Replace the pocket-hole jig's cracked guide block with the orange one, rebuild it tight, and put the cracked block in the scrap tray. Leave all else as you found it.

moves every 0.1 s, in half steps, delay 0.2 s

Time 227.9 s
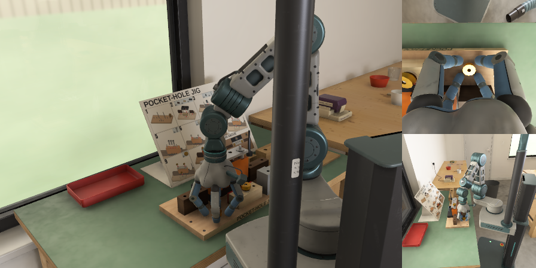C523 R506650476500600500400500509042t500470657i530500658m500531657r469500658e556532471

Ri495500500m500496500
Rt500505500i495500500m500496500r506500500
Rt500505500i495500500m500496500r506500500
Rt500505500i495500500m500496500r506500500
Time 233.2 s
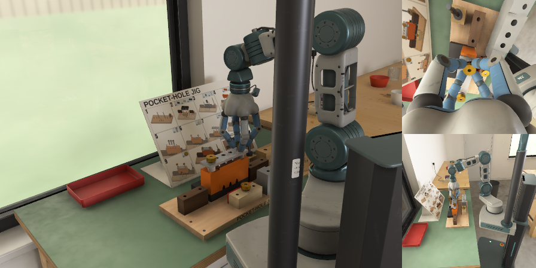C523 R527619519500600500496500400023t500480657i521500657m500522657r480500658e576532470

R500502500500622498500
R498502498500622498500
R498502498500622500500
R498502500500620500500e500500502
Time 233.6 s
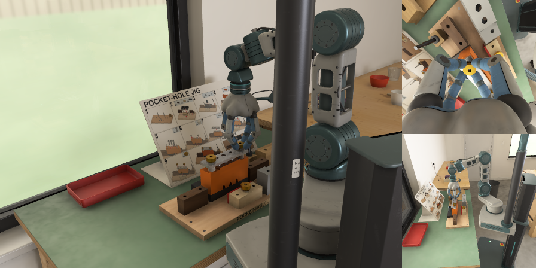C523 R527619519501600500420501440023t500480657i521500657m500522656r480500657e575532469

R498502500500620500500
R498502500500620500500
R498502500500622500500
R498502500500620500500
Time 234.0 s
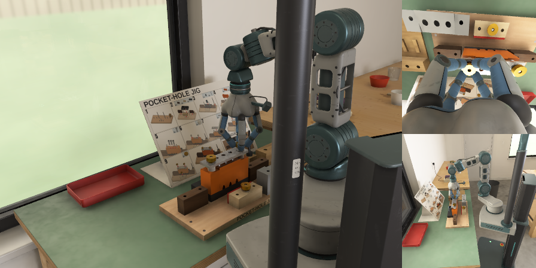C523 R528619519501600500403500525023t500480657i521500657m500522656r480500657e574532469

R498502500500620502500
R498502500500620502500
R498502500500620500500
R498502502500620500500
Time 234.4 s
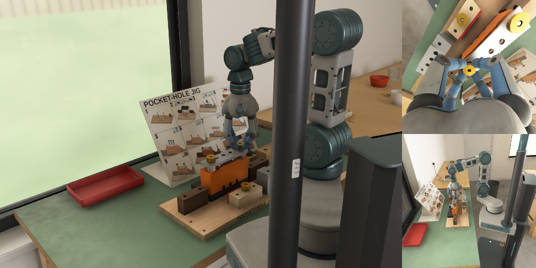C523 R528619519500600500458500591023t500480657i521500657m500522656r480500657e573532467

R498502502500622500500
R500502502500622500500e493500495
R500502502500620500500
R500502502500620500500
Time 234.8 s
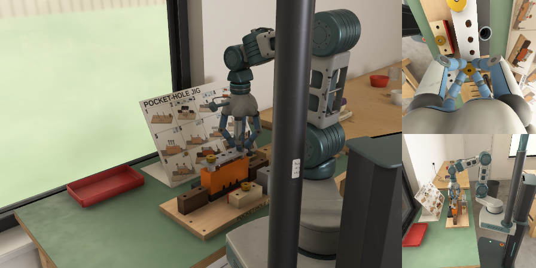C523 R527619519500600500545500589023t500480657i521500657m500522656r480500657e571533466

R500502502500622500500
R500502502500622500500
R502502500500620500500
R502502500500612498500e488502490
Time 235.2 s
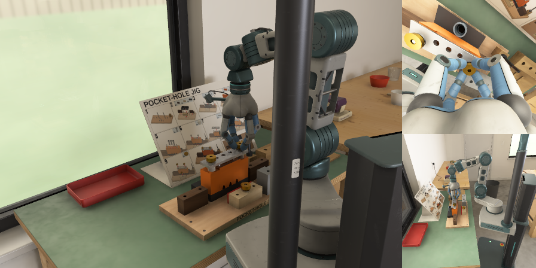C523 R527619519500600500598501521023t500480657i521500657m500522656r480500657e568533463

R502502500500598498500
R502502500500560500500
hold
hold
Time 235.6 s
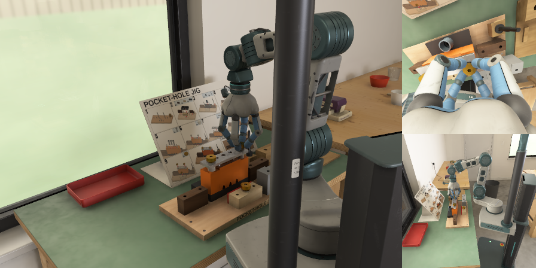C523 R527619519500600500589500455023t500480657i521500657m500522656r480500657e566533461

Ri484499492r517499492
R500500500500500500500
hold
hold
hold
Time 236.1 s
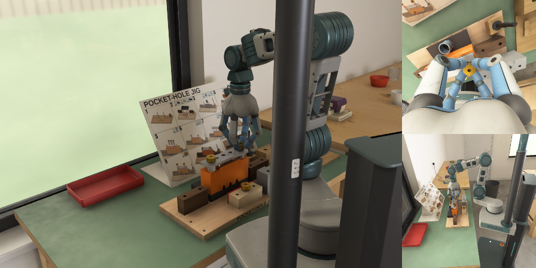C523 R527619519499600500589501454023t500480657i521500657m500522656r480500658e566533461

R502500500500496500500t500507497i486499493m500489495r514499493
R502502500500490498500t500503499i494500498m500495499r506500498
R502502500500466498500t500499500i501500500m500501500r499500500
R502502500500438500500t500497500i503500500m500503500r497500500
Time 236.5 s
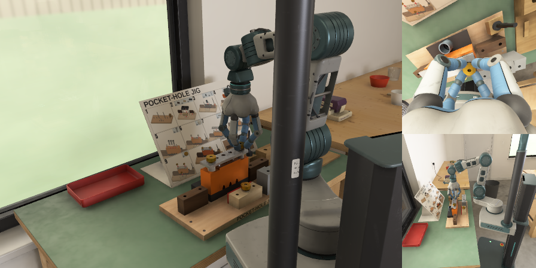C523 R527619519500600500590500457024t500480657i521500657m500522657r479500658e566533461

R502502500500410500500t500495500i505500500m500505500r495500500
R502502500500390500500
R500500500500380500500m500501500
R500500500500378500500t500499500r497500500
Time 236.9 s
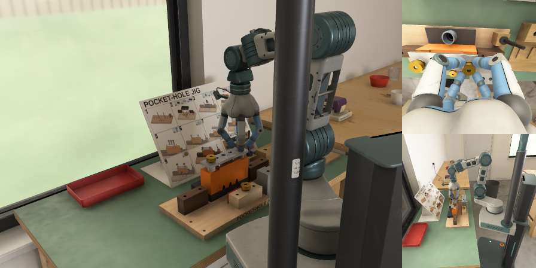C523 R527619519500600500599500517033t500475657i526500658m500526657r475500658e568533463

R500500500500380500500t500499500i501500500m500500501
R500500500500380500500t500499500m500501500
R500500500498380500500t500499500
R500500500498380500500m500501500
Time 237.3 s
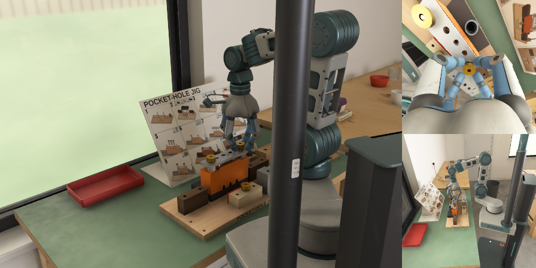C523 R528619519500600500549500587034t500473657i527500658m500527657r472500658e571533465

R500500500500380500500
R500500500500380500500
R500500500500380500500
R500500500500380500500
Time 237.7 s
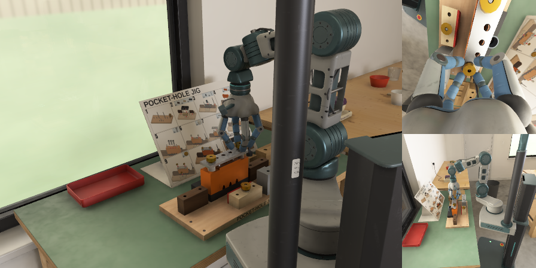C523 R527619519500600500463500593036t500473657i527500658m500527657r472500658e573532467

R500500500500380500500
R500500500498380500500
R500500500498380500500
R500500500500380500500
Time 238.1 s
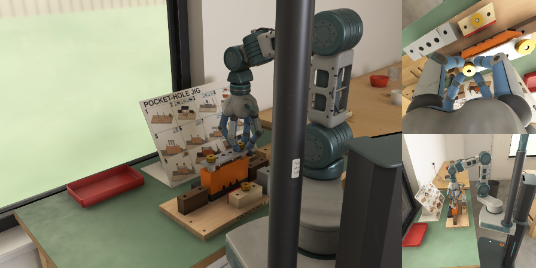C523 R527619519500600500404500530036t500473657i527500658m500528657r472500658e574532468

R500500500500380502500
R500500500500380502500
R500500500500378500500
R500500500502378500500
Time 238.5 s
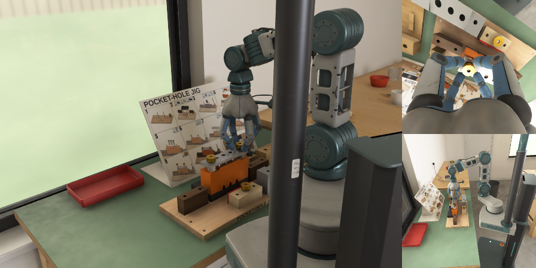C523 R527619519500600499417499445036t500473657i527500658m500528657r472500658e575532469

R500500500500380500500
R500498500500382500500
R500500500500388500500
R500500500500402502500
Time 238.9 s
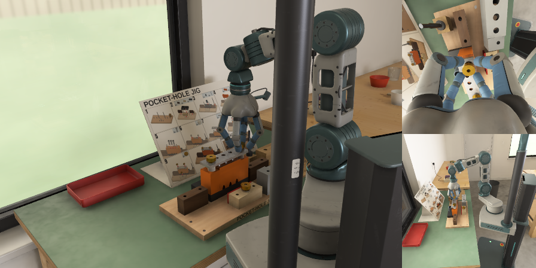C523 R527619519500600500491500400036t500473657i527500658m500528657r472500658e575532470

R500500500500440502500
hold
hold
hold
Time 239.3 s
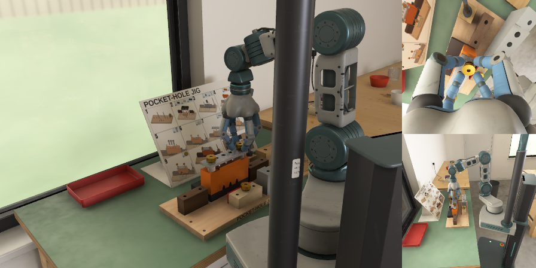C523 R527619519500600500537500407036t500473657i527500658m500528657r472500658e576533470

Rt500504500i494500499m500495500r506500499
hold
R500500500500502500500t500504500i495500500r506500500
R500500500500508500500t500504500i496500500m500495500r505500500
R500500500500532500500t500504500i501500500m500495500r504500500
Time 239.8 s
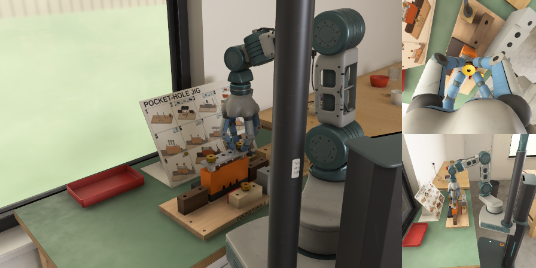C523 R527619519500600500536500407029t500476657i523500657m500524657r476500657e576533470

R500500500500562500500t500499500r500500499
R500500500500590498500t500502499i495500498m500496498r505500498
R500500500500610498500t500506497i488500496m500491495r511500495
R500500502500620500500t500511495i484500493m500486492r516500492e502500502
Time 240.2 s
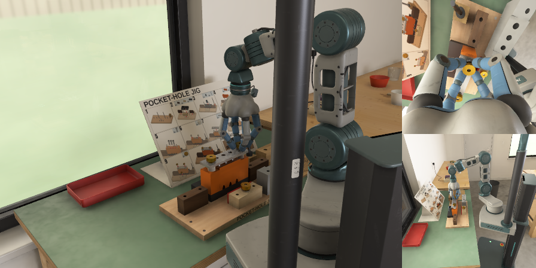C523 R527619519500600500505500400026t500477658i523500657m500521658r478500658e576532470

R502500500500622500500i485500493
R502500500500620500500m500486493r515500493
R500500500500620500500
R502498500500622500500
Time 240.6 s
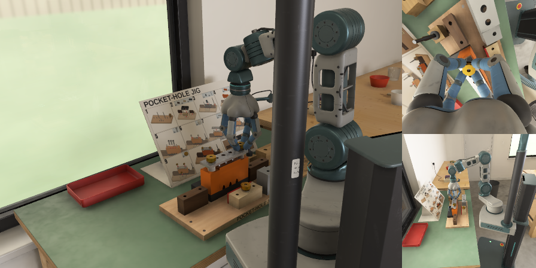C523 R527619519500600500427500432023t500479657i521500657m500520657r479500657e575532469

R502498500500622500500
R502500500498620498500
R502500500498620500500
R502498500500620500500
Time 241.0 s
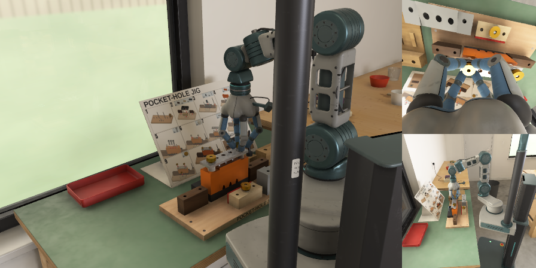C523 R527619519500600500401500514023t500479657i521500657m500520657r479500657e574532469

R502498500500620500500
R502500500500622500500e498500498
R502498498500622500500
R502498498500620500500
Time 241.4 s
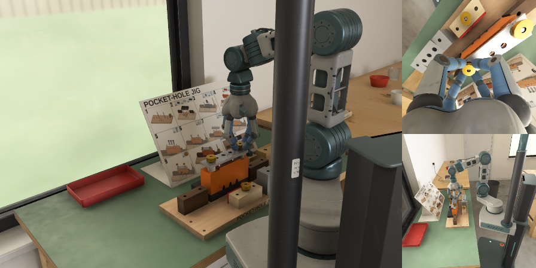C523 R527620519500600500449500586023t500479657i521500657m500520657r479500657e573532467

R500500498498620500500
R500498498500620500500
R500498498500620500500
R500498498500620500500
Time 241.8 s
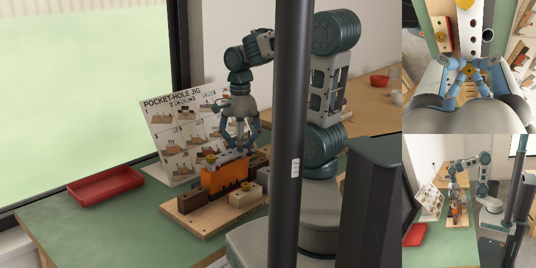C523 R527620519500600500535500594023t500479657i521500657m500520657r479500657e571532466

R500498498500620500500e490502492
R500498498500620500500
R500498500500620500500
R500498500500612500500
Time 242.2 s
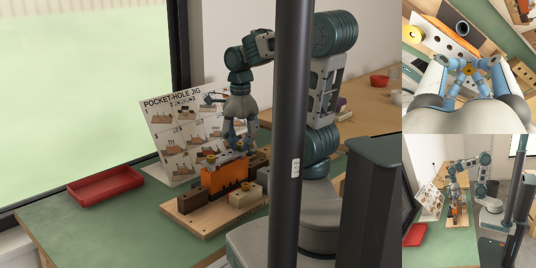C523 R528620519500600500595500532023t500479657i521500657m500520657r479500657e569533464

R500498500500598500500
R500498500500560500500
hold
hold
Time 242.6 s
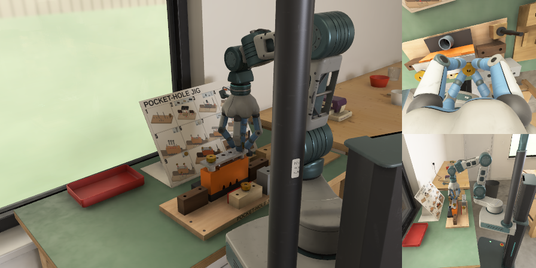C523 R528620519500600500591500458023t500479657i521500657m500520657r479500657e565533461

R500498500500500500500
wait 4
Ri485499493m499486493r515499493
Ri485499493m499486493r515499493
R500496500i485499493m499486493r515499493
Ri485499493m499486493r515499493
Ri485499493m498486493r515499493
Ri485499493m498486493r515499493
Rt500505498i492499497m499493497r508499497
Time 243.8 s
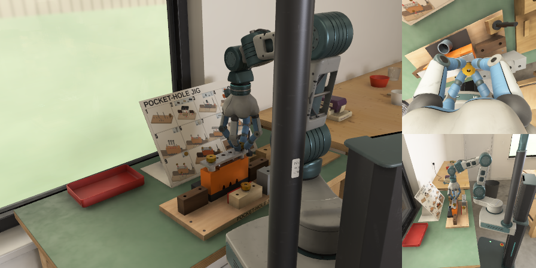C523 R528620519500600500589500455023t500479657i521500657m500520657r479500657e565533461

R500498500500496500500t500499500i499500500m500499500r501500500
R500498500500480500500t500498500i502500500m500502500r498500500
R500498500500454500500t500496500i504500500m500504500r496500500
R500498500500424500500i504500499m500504499r496500499e517498513
R500500500500398500500
R502500500500384500500t500499500i502500500m500503500r497500500
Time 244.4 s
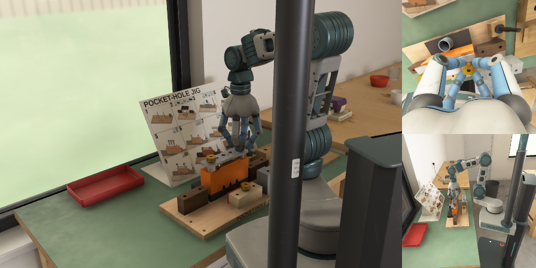C523 R527619519500600500597500477029t500475657i524500657m500523657r476500658e567533463

R500500500500380500500t500499500i502500500
R500500500500380500500t500499500
R500500500500380500500
R500500500500380500500m500501500
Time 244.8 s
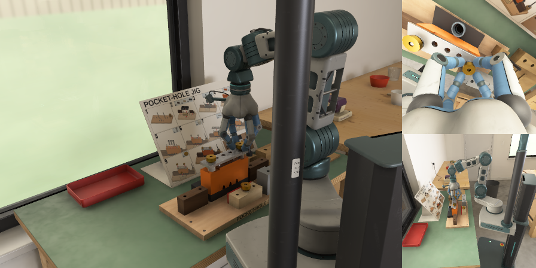C523 R528619519500600500575500566034t500473657i527500657m500526657r473500657e570533465

R500500500500380500500t500499500
R500500500498380500500
R500500500498380500500
R500500500500380500500
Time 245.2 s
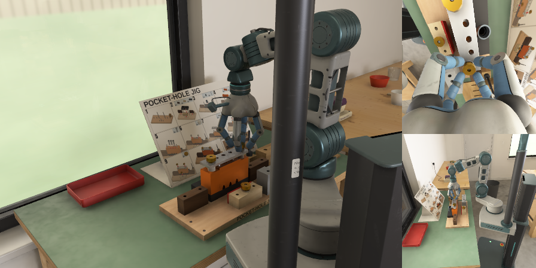C523 R528619519500600500507500600036t500473657i527500657m500527657r473500657e572532467

R500500500500380500500
R500500500500380500500
R500500502500380500500
R500500500500378500500
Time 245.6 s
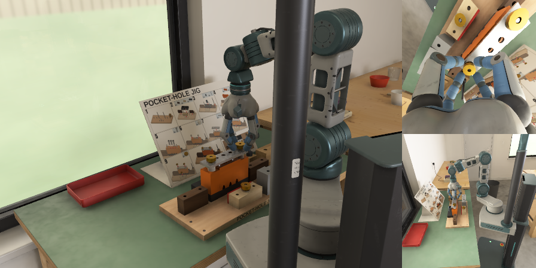C523 R528619519500600500427500568036t500472657i527500657m500527657r473500657e574532468

R500500500500380500500
R500500500500380500500
R500498500500380500500
R500500500500380500500
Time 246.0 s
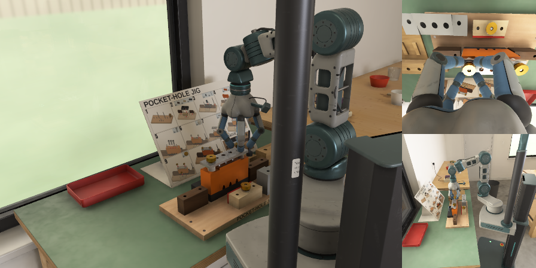C523 R528619519500600500401500486036t500472657i527500657m500527657r473500657e575532469

R502500500500380500500
R500500500500380500500
R500500500500380500500
R500500500500384500500
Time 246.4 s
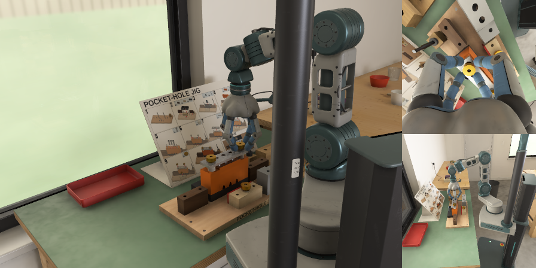C523 R528619519500600500449500414036t500472657i527500657m500527657r473500657e575532470

R500500500500392500500
R500498500500420502500
R500500500500462502500
R500500500500490500500
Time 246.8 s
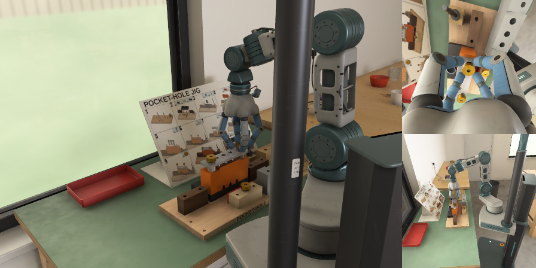C523 R528619519500600500528500404036t500472657i527500657m500527657r473500657e576532470

hold
hold
Rt500504500i496500500m500496500r505500500
R500500500500502500500
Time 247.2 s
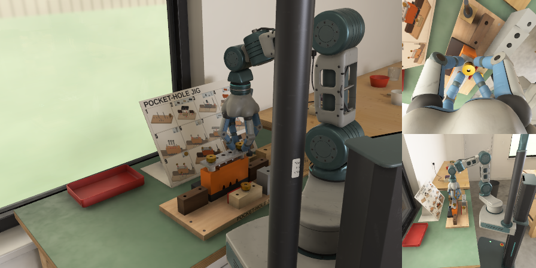C523 R527619519500600500537500407036t500472657i527500657m500527657r473500657e576532470

R500500500t500504500r505500500
R500500500500508500500t500504500i496500500m500496500r505500500
R502500500500534500500t500504501i496500501m500496501r501500500
R502500500500562500500t500504501
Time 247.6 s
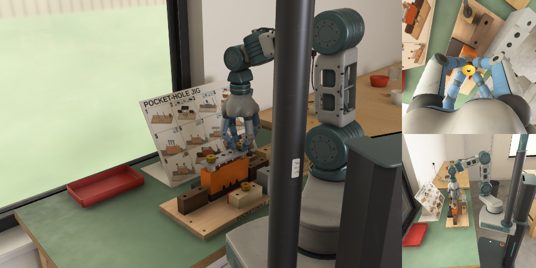C523 R527619519500600500536500407029t500476657i524500657m500524657r477500658e576532470

R500500500500590500500t500501500i499500500m500499500r503500499
R500500500500610500500t500505497i494500497m500494496r510500496
R500502500500618500500t500508495i489500494m500488493r516500493e502502502
R500500500500620498500t500510495i486500493m500484492r518500492
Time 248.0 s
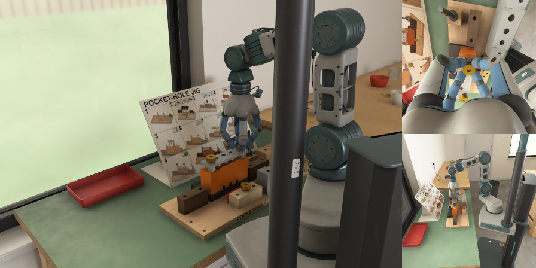C523 R528619519500600500485500401026t500478658i522500658m500522658r477500658e576532469

R502500500500622500500i486500493m500485493r516500492
R500500500500622500500
R500498500500620500500m500486493
R500500500500620500500
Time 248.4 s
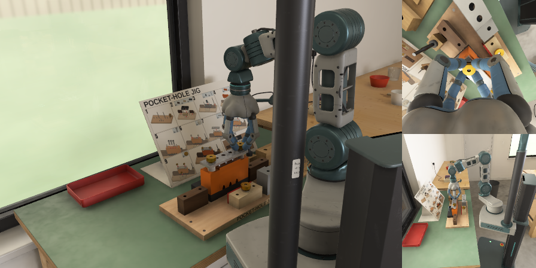C523 R527619519500600500413500450023t500479657i521500657m500521657r479500657e576533469

R500500500500620500500
R502498500500620500500
R502498500498622500500
R502500500498622500500
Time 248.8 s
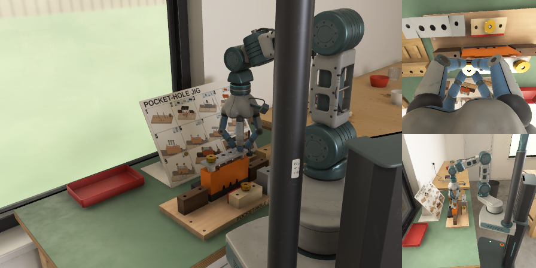C523 R527619519500600501406500535023t500479657i521500657m500521657r479500657e574532468

R502500500500620500500e496500501
R502498500500620500500
R502498500500620500500
R502500500500622500500
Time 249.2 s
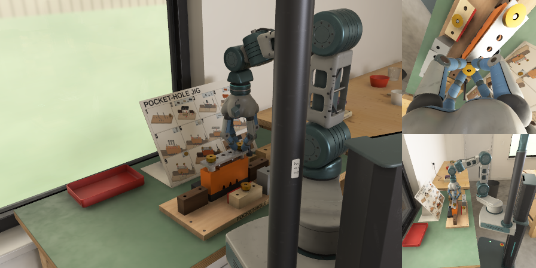C523 R527619519500600500469500595023t500479657i521500657m500521657r479500657e573532467

R502500500500622500500
R502498500500620500500
R502498500500620500500
R502500500500620500500
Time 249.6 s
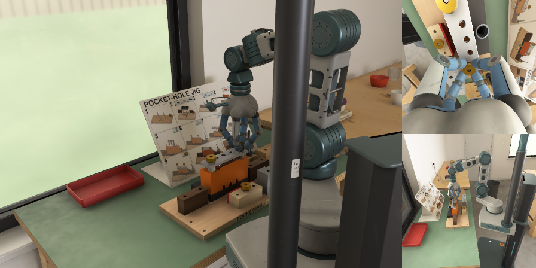C523 R527620519500600500555500584023t500479657i521500657m500521657r479500657e571533466

R502500500500620500500e490502492
R502498500500620500500
R502498500500612500500
R500500500500598500500
